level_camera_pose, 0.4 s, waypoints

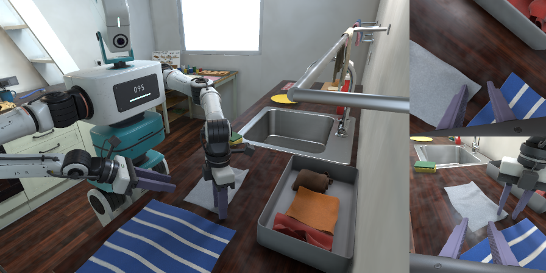R -138 443 592, 78 53 34, 40 0 -92, 41. L 16 513 549, 0 100 0, 24 0 -97, 41. Base. Camera 1444, -3 44 90, 100 6 0
R466611398578553534540500408041 L504628387500600500524500403041 B500500500

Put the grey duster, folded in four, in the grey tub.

L504630387500600500524500403036
